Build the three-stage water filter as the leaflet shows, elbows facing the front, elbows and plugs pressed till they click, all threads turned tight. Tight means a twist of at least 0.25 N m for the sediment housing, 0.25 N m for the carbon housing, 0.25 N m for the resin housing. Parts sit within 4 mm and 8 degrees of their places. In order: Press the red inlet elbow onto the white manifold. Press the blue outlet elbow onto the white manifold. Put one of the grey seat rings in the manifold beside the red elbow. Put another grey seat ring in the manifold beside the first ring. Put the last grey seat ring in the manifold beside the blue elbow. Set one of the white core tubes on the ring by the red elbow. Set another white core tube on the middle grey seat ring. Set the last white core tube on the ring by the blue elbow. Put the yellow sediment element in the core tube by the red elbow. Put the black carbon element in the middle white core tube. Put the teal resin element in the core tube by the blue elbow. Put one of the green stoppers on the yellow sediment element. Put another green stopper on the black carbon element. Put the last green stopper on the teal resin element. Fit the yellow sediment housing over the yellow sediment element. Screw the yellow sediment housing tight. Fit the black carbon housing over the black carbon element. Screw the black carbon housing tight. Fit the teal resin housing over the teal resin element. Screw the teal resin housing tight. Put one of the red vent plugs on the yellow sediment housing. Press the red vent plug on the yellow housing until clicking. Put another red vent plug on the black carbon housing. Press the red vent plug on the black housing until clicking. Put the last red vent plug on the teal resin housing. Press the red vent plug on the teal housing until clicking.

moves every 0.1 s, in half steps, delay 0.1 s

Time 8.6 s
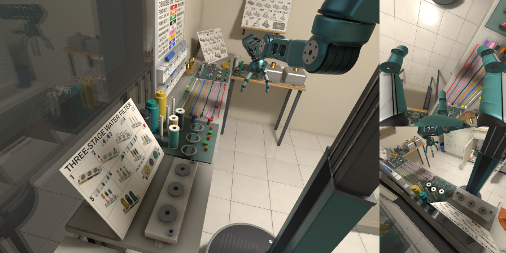C535 R599626543500600500407500537148t500416653i573542653m427542653e589556484

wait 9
R498500502502500500500
R484498514510506503500t500506500i495497500m505497500
R468496529519512507500t500512500i490494500m510494500
R453492539526518511500t500511500i490494500m510494500
R447490544530520514500t500509500i491495500m509495500
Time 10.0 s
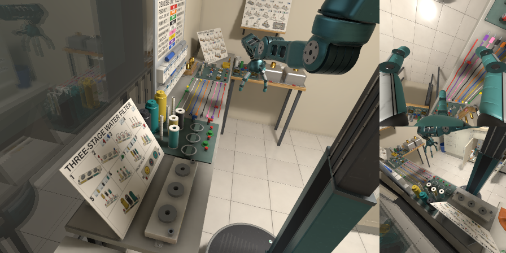C535 R596626546498600507409495541140t500422653i568539653m432539653e588558484

R444488546530520516500t500506500i491495500m509495500
R445486544530522516500t500505500i491495500m509495500
R445478542530522516500t500505500i491495500m509495500
R444478536529522518500t500507500i491495500m509495500
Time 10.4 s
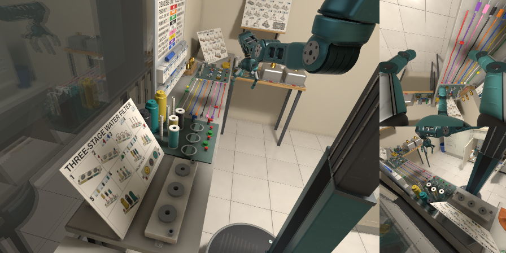C535 R585623555491595528417477551115t500432653i556532653m444532653e585561483

R444474534527522521500t500508500i491495500m509495500
R446474532525524521500t500508500i490494500m510494500
R459480528525532521500t500508500i490494500m510494500
R473490522523540521500t500508500i490494500m510494500
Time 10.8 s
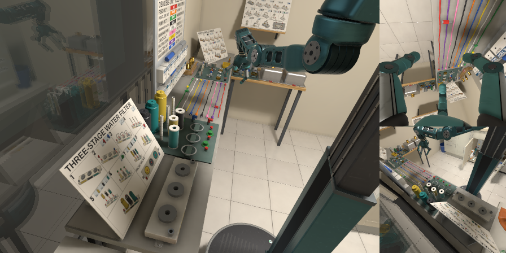C535 R573618563485586548431456557093t500441653i546526653m454526653e582566481

R484500516521548523500t500508500i490494500m510494500
R484500516520554526500t500508500i489494500m511494500
R487502510518558528500t500511500i489494500m511494500
R486500504516560528500t500512500i489493500m511493500
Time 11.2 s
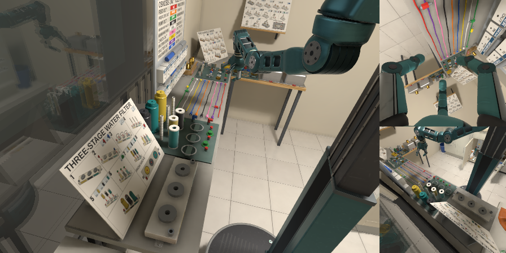C535 R569616567491576565460438567068t500451653i534519653m466519653e581572478

R489504493514560528500t500513500i490494500m510494500
R490506489512560531500t500513499i494497499m506497499
R493510481508560531500t500513499i496498499m504498499
R493510475504560532500t500505498i492495497m508495497
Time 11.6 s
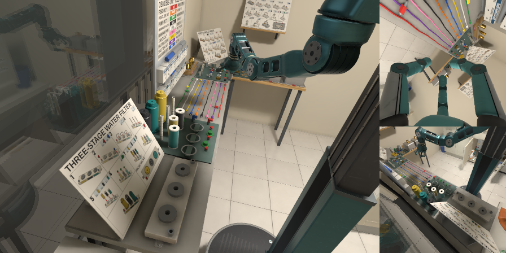C535 R567617567505568573503427568040t500466653i522513653m478513653e579579474

R489514467500558532500t500518492i474485485m526485485
R487518461499558534500t500503501i500500501m500500501
R486520454495558535500t500500502
R483522448491558536500t500496503i507504504m493504504
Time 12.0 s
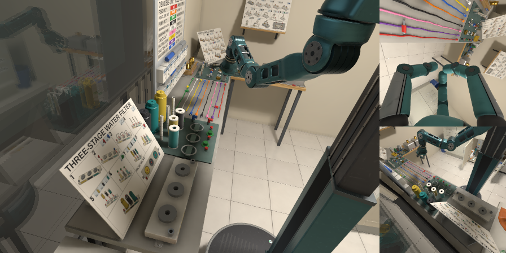C535 R565619562518570570541430559009t500480648i508504646m492504646e578585470

R478524442487558536500t500499501i507504502m493504502
R473526437485556534500
R470524431481556535500
R466522426479554535500
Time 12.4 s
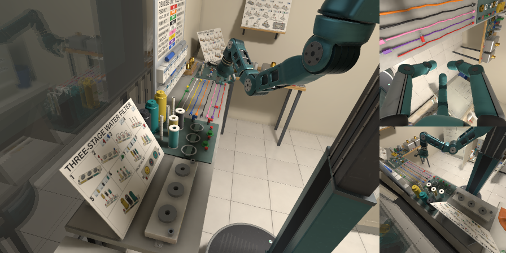C535 R561625549525581553580452536027t500477652i519511652m481511652e578592465

R461520423475552536500
R459522419472550534500
R457526419470546532500
R459536423470540530500
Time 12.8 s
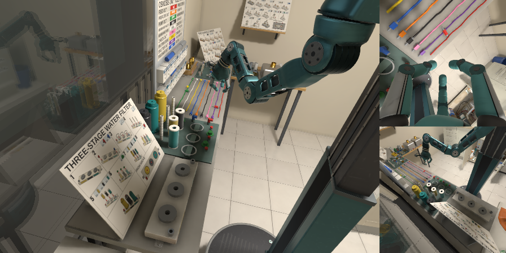C535 R553629533519594529597478508030t500477652i520512652m480512652e578598460

R462550430473534526500
R468564440477528521500
R474572455482520517500
R482576470485514512500
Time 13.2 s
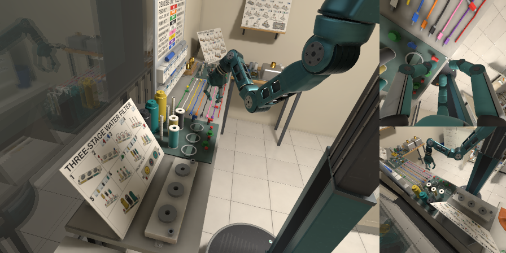C535 R545637519507599510599494488030t500477652i520512652m480512652e579604452

R490570483491508505500
R495560491496504503500
R497548496
R500536498500500502500
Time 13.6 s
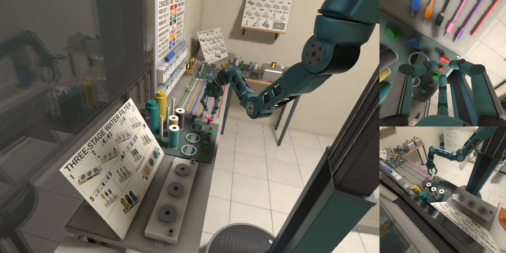C535 R542653513501600500598499479030t500477652i520512652m480512652e580608448

R500518500
hold
R500500500
hold
R500504500
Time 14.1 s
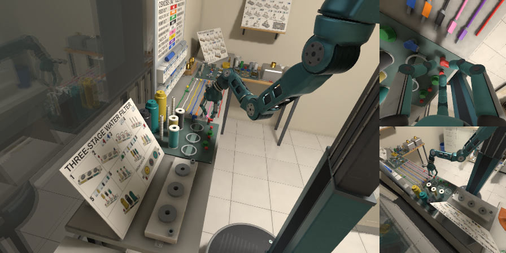C535 R541658513500600500598500479030t500477652i520512652m480512652e581608447

R498520500500502500500
R498540502
R498548500
R500540502
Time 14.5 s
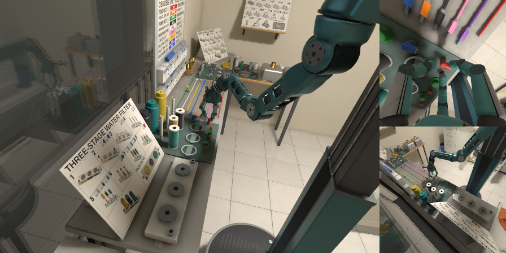C535 R541662513500600500598500478030t500477652i520512652m480512652e581609447

R500524500
hold
hold
Rt500502500i498499500m502499500
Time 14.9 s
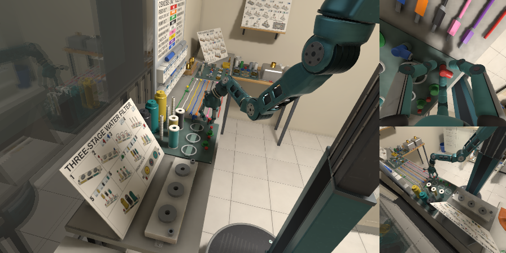C535 R541668513500600500598500478030t500477652i520512652m480512652e581609447

Rt500508500i493496500m507496500
Rt500504500i497498500m503498500
Rt500512495i484491492m516491492
Rt500501500i499499500m501499500
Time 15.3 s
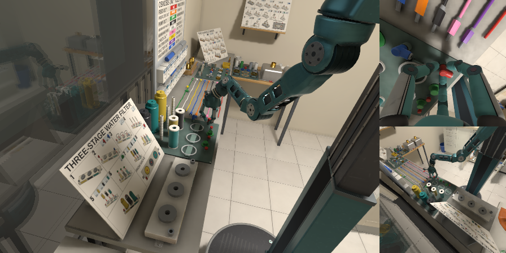C535 R541668513500600500598500478020t500482652i516509652m484509652e581609447

Rt500502501i502501501m498501501
Rt500510495i485491491m515491491
Rt500528481i465480470m535480470
Rt500538466i455474447m545474447
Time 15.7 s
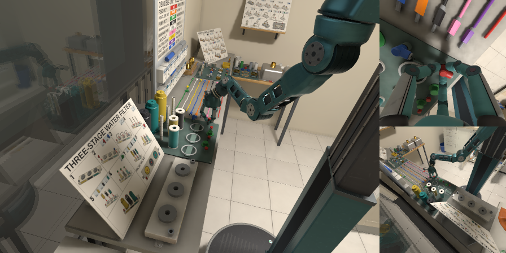C535 R541668513500600500598500478011t500487651i513507650m487507650e581609447

R500500500t500536468i457475449m543475449
Rt500535469i458476451m543475450
Rt500535470
hold
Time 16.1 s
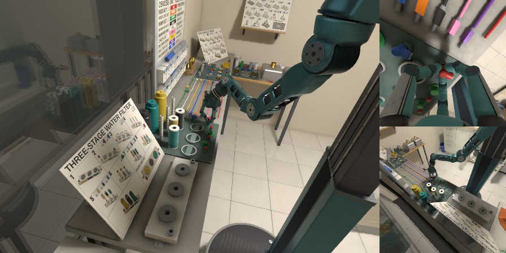C535 R541668513500600500598500478008t500489649i511506649m488507649e581609447

hold
R500484500
R500468498502496500500
R494468483508482499500
R487478463516462498500
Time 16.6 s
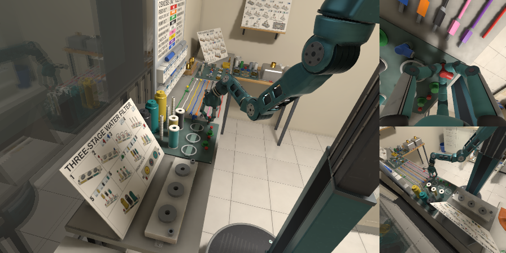C535 R541666513500600500598500478008t500489649i511506649m488507649e581609447

R480486444525442495500
R474486431533430493500
R471488421535422493500
R471486419537418493500
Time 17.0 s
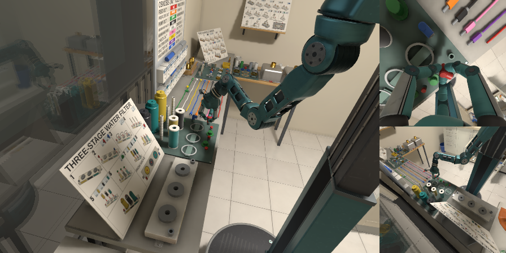C535 R538661504500598517599498515008t500489649i511506649m488507649e581615436

R471486419537416491500
R471488419537418491500
R469488421537418491500
R469488421539418491500
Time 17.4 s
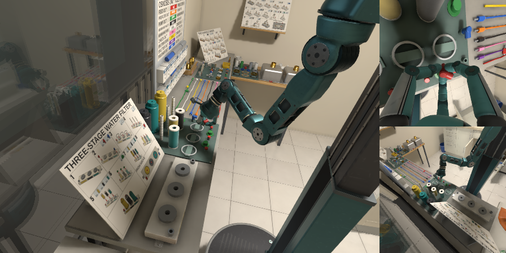C535 R531658487488591540574481564008t500489649i511506649m488507649e584620422

R469488419539416491500
R471490419537416489500
R471490419537418489500
R471490419537418489500
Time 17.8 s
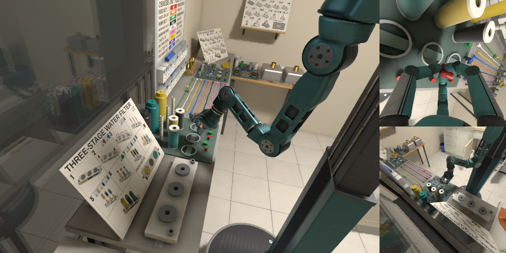C535 R525655471467580551526456586008t500489649i511506649m488507649e589623410

R473490419537418489500
R473492419537418489500
R475492417537416489500
R475494417537416489500
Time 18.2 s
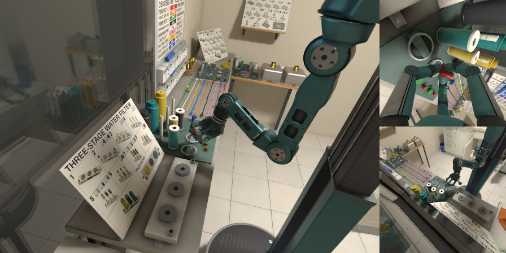C535 R518653455444570545475434571008t500489649i511506649m488507649e595624403

R477492418537418489500
R477494418539418489500
R477494418539416491500
R476496416539416491500
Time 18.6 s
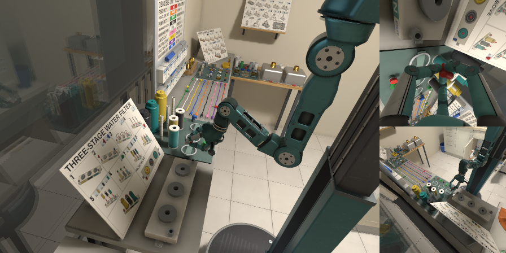C535 R513651437429566525439425525008t500489649i511506649m488507649e599624400

R478494416539418489500
R480494416539418489500t500534471
R480496416537418489500
R482498414539416491500
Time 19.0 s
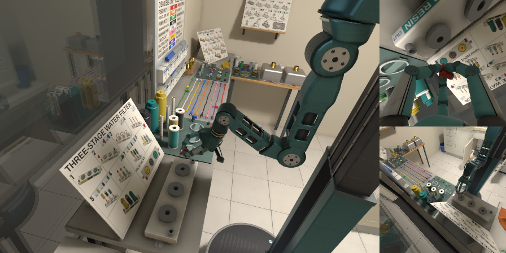C535 R509650419426568501436431467008t500489649i511506649m488507649e600624400

R484498413539416491500
R484500413539416491500
R484500411537418489500
R486500411537418489500
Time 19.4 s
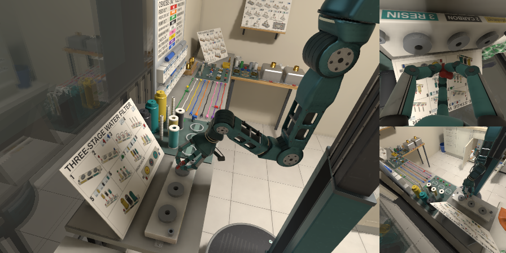C535 R506650403436574482461448424008t500489649i511506649m488507649e596624401

R486500411539418491500
R488502409539416491500
R488504409539418491500
R488504409539418489500
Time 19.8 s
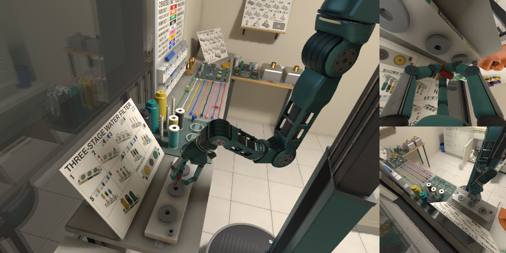C535 R503651382459587472517477404008t500489649i511506649m488507649e588623398

R490506409537418489500
R490506409537418489500
R490510413537418489500
R491510417535422489500m542475449
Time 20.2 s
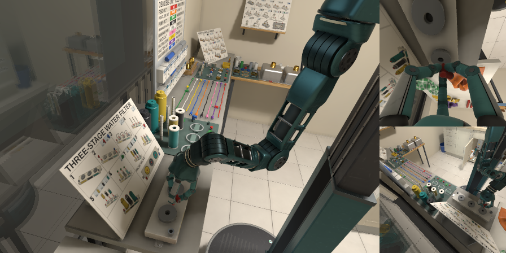C535 R501652364481596480567497426008t500489649i511506649m488507649e578621391

R492512426531432488500
R494512440525444491500
R497512460515460494500
R499512476509474495500
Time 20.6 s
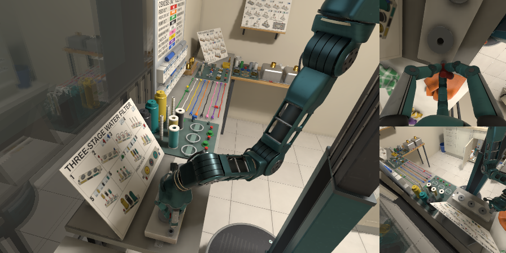C535 R500655349495600497594503466008t500489649i511506649m488507649e571617382

R499508490504488497500
hold
hold
hold
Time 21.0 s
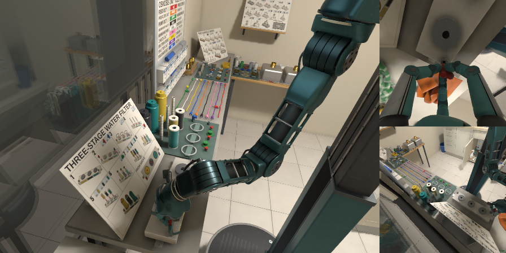C535 R500657346498600501598502478008t500489649i511506649m488507649e569616380

R502504500500498500500
R504508499500496498500
R504514499
R502516500
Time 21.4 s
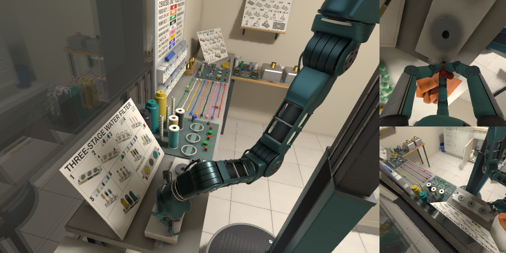C535 R500657346498600501598502479008t500489649i511506649m488507649e570617380

R500516500
R500514500
R500510500
hold
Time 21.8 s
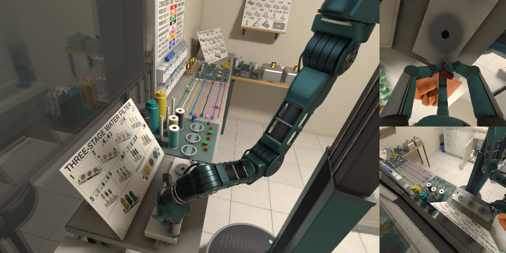C535 R500661346498600501598502480008t500489649i511506649m488507649e570617381

hold
hold
R500504500
R500510500t500534472m542474449
R500514500
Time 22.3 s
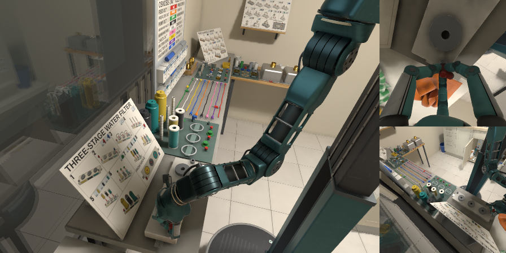C535 R500662346498600500598502480008t500489649i511506649m488507649e570617381

R500514500
R500514500
R500520500
R500524500m542474450
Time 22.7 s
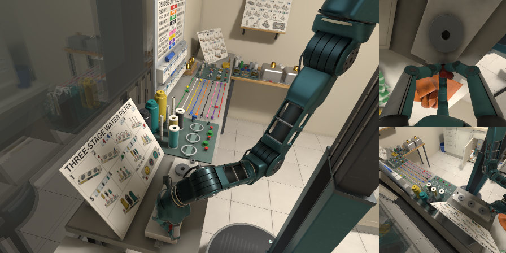C535 R500663346498600500598502480008t500489649i511506649m489507649e570617381

R500530500t500535470m542476451
R500534500
R500538500
R500536500
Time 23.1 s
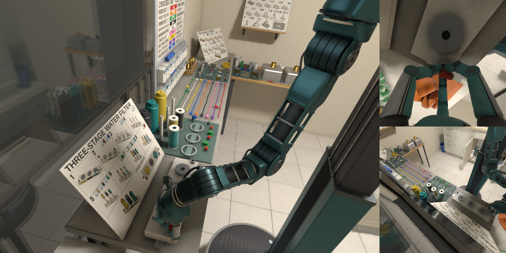C535 R500663346497600500598503480008t500489649i511506648m489506648e570617381

hold
R500536500
hold
R500534500
R500528500
R500518500
R500510500
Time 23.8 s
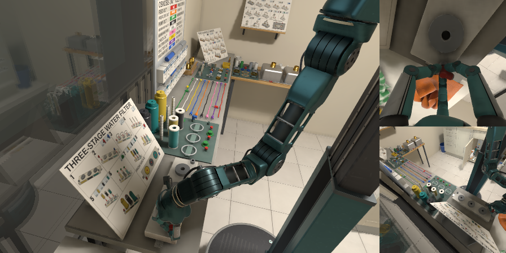C535 R500663346497600500598503480008t500489648i511506648m489506648e570617381

R500502500t500528479i465480467m535480467
R500500500t500510495i486492492m515492492
Rt500499500i499500500m501500500
Rt500499500i500500499m500500499
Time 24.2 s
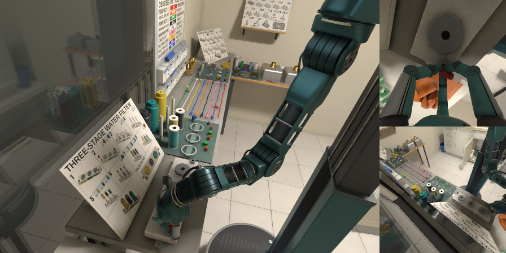C535 R500663346498600500598502480009t500488649i511507649m488507649e571617381

Rt500499499i500500499m500500499
Rt500499499i501500499m499500499
Rt500494500i504502500m496502500
Rt500490503i508504502m493504502
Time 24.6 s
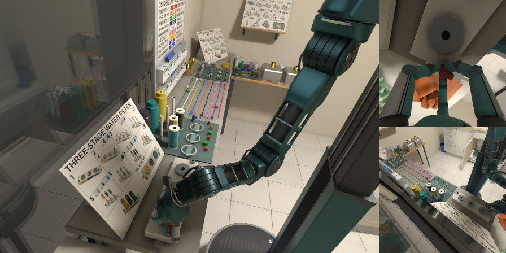C535 R500663346498600500598502480014t500486649i514508649m486508649e570617381

Rt500490503i509505503m492505503
Rt500494503i506504503
R500498500
R500482500t500498501
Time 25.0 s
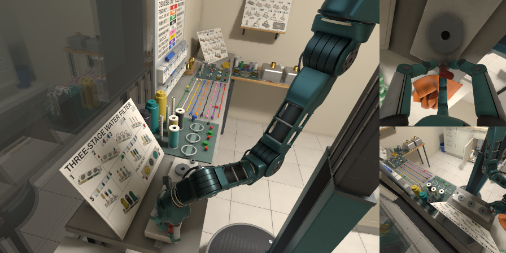C535 R500663346498600500598502480033t500475651i522513652m479512652e570617381

R502464500
R513446504
R530440512
R556452523
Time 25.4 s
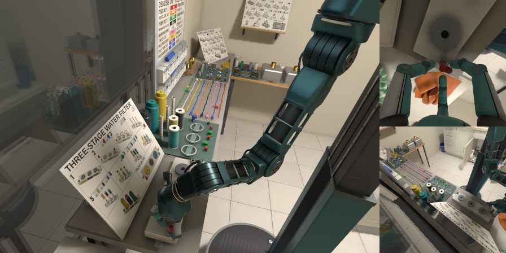C535 R501657346498600500598502480035t500474652i523513652m478513652e570617381

R573472530
R571488531
R556496525
R532500514
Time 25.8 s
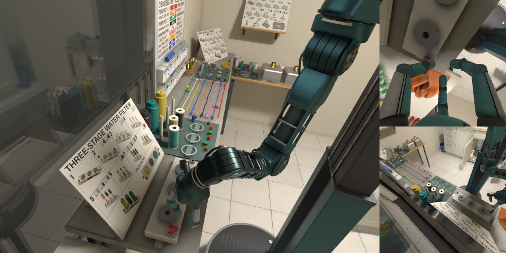C535 R514650351498600500598502480036t500474652i523513652m478513652e578620386

hold
hold
hold
hold
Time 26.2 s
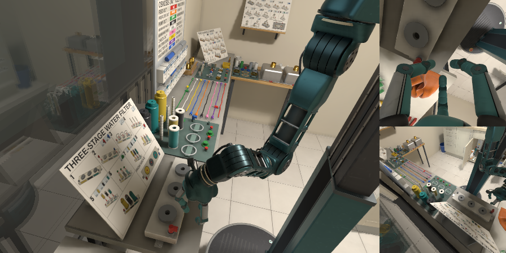C535 R518650353498600500598502480036t500474652i523513652m478513652e581621388

hold
B500500496
B500500490
B500500481
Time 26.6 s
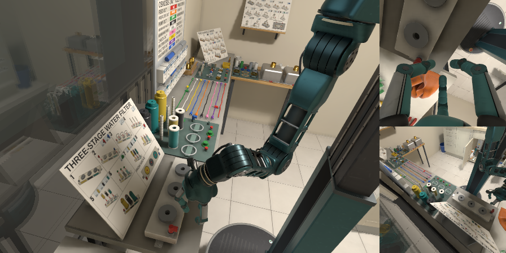C535 R518650353498600500598502479036t500474652i523513652m478513652e581621388

B500500473
B500500465
B500500459
R500500502 B500500452
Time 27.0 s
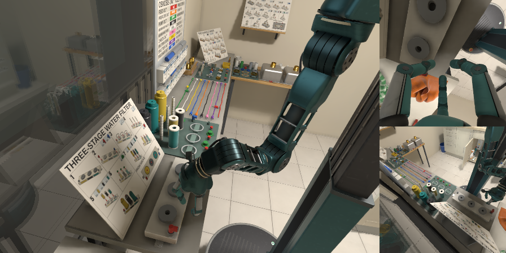C535 R515650361498600501596502471036t500474652i523513652m478513652e581621390

B500500445
B500500439
B500500434
R500500502 B500500429
